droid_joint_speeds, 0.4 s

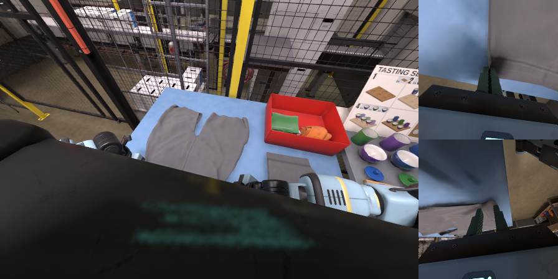R joints 72 37 -108 125 -146 41 24, 268 -10 50, 10 60 -79, -99 15 -1, 24. L joints -6 66 -11 121 59 -75 39, 270 387 22, 2 -11 -99, 12 -99 12, 3. Torso joints 505. Base. Head 14 54. Camera 100 18 620, 56 14 -81, 25 -97 0

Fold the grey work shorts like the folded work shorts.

[0.55, -0.14, -0.27, -0.16, 0.51, -0.07, -0.64, 0.74, 0.00, 0.00, 0.00, 0.00, 0.00, 0.00, 0.00, 0.96, 0.001, 0.000, 0.000, 0.000, 0.00, 0.00]
